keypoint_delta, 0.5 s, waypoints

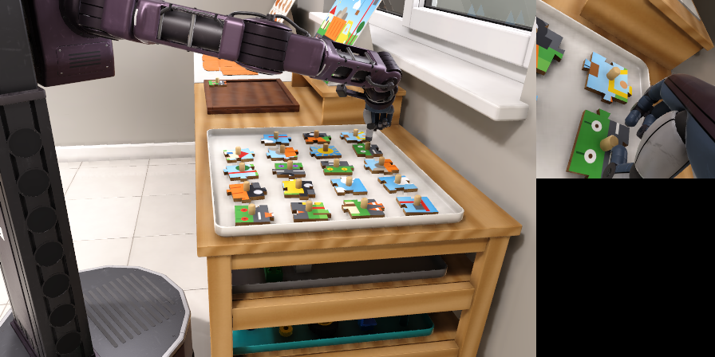R 243 381 1027, 0 100 0, 27 0 96, 13, tips 14 22 90, 14 57 92, 5 37 62, -9 34 56, -18 32 50. Base. Camera 1161, 1 43 90, 100 -2 0

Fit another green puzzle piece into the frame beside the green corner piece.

R502527503502501506498501493t500504500i500493501m500500500r500501500l500500500 B500500500
